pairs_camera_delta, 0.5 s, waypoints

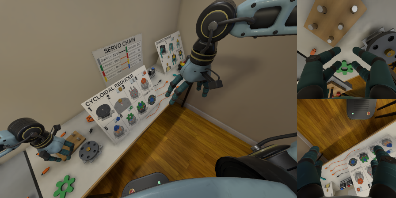R 140 -18 383, 0 65 76, -96 20 -17, 112, tips 19 -66 131, 19 66 131, -19 66 131, -19 -66 131. L -400 265 496, 3 74 67, 98 -15 12, 24, tips 19 20 132, 19 -20 131, -19 -19 132, -19 19 131. Base. Camera 629, 0 -65 -76

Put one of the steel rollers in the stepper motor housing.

R: position x=+0 y=+0 z=+0 | L: position x=-44 y=+14 z=+11 rotation rx=-2.9 ry=-4.7 rz=-6.0 grip=+1 thumb thumb_x=+0 thumb_y=+0 thumb_z=+0 index index_x=+0 index_y=+0 index_z=+0 middle middle_x=+0 middle_y=-1 middle_z=+0 ring ring_x=+0 ring_y=+0 ring_z=+0 | base forward=+0 left=+0 turn_left=+0.0
